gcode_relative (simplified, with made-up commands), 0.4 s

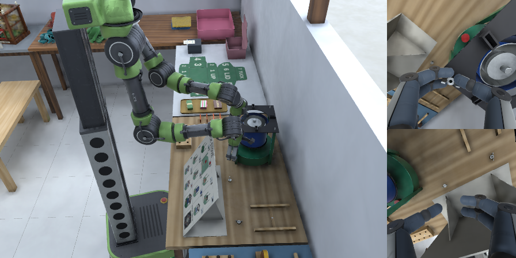R 474 -288 229, 0 0 -100, -57 -82 0, 30, tips 0 -24 130, 12 23 131, -12 23 131. L 542 -130 253, 0 0 -100, 93 38 0, 5, tips 0 13 129, 12 -5 129, -12 -14 131. Base. Camera 80 -1319 1327, 15 74 -65, 97 -23 -4

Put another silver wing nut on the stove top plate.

T1 G91 G1 X0.0 Y0.0 Z0.0 A0.0 B0.0 C0.0 S30.2
T2 G91 G1 X0.3 Y0.4 Z-8.8 A0.1 B-0.3 C0.0 S0.0
